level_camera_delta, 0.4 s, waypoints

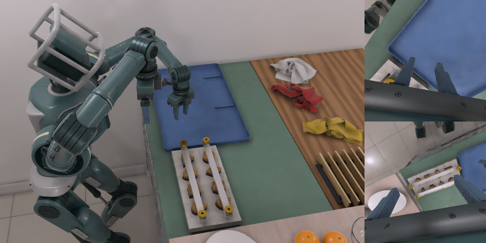R -102 796 926, 0 100 0, -1 0 100, 110. L -1 1109 1241, 0 100 0, 73 0 68, 41. Base. Camera 1239, 0 68 73, 100 0 0

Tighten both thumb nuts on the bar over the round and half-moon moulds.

R517501491500509500460 L503500497500499500500 B500500499
